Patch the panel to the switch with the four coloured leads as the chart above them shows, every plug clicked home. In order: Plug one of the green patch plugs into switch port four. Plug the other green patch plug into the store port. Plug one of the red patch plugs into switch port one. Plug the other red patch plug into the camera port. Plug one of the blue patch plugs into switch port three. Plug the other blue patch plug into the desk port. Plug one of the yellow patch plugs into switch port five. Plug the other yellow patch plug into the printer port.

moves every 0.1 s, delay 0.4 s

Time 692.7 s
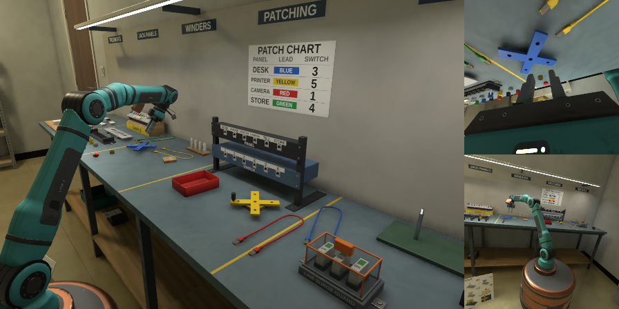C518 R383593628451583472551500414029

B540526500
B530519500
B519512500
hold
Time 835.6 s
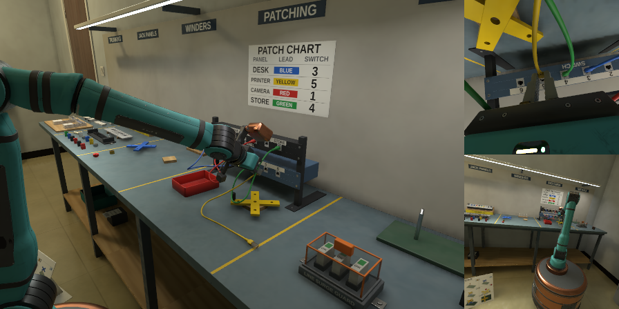C518 R523593480552561560425500566012

R502500500
R502501499
R502501498
R502502498
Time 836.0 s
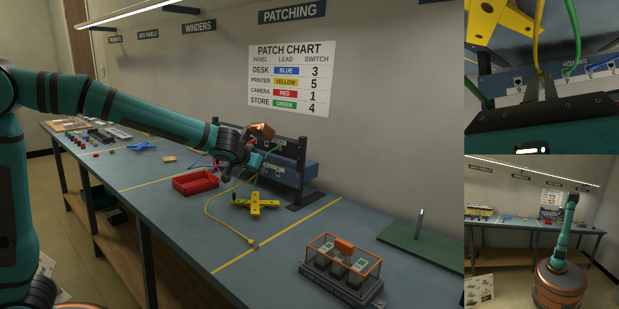C518 R526593482552560561424500565012

R501501499500501500500
R500499500497504503500
R499497501494508506500
R499496503492511508500
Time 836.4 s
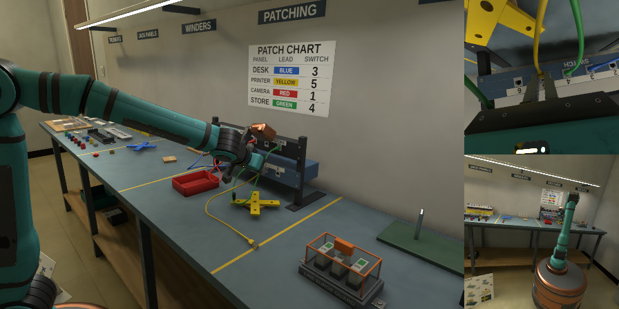C518 R526594482552560561424500565012

R499494504491512508500
R499494503493509506500
R499495501496506503500
hold
